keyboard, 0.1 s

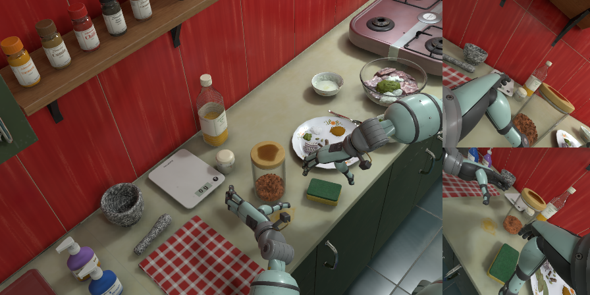R 189 1036 846, 0 100 0, -92 0 39, 96, tips 15 -20 119, 21 114 119, 4 113 121, -12 115 117. L -12 1024 792, 31 35 88, 93 8 -36, 96, tips 15 36 107, 21 -130 107, 4 -130 108, -13 -131 105. Camera 1135, -9 72 69, 99 12 0

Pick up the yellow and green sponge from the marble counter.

R> a3 f6 w2 ring 0 -1 1
